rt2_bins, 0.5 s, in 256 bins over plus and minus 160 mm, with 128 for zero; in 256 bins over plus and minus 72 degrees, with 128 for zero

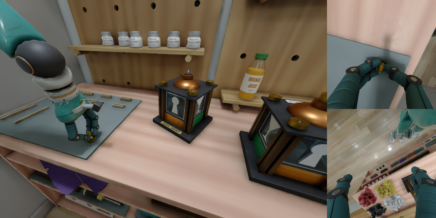R 270 -327 386, 0 0 -100, 0 100 0, 126, tips 0 -75 146, 12 74 147, -12 74 147. L 205 441 40, 10 8 -99, -76 -63 -12, 5, tips 0 12 145, 12 -8 147, -12 -11 146. Base. Head 45 32. Camera 171 63 318, 60 60 -53, 71 -71 0

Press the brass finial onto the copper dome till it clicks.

0 128 128 128 128 128 128 0 128 128 128 128 128 128 128 128 128 159 113 176 128 128 128 255 128 128 128 128 128 128 128 128 128 128 128 128 128 128
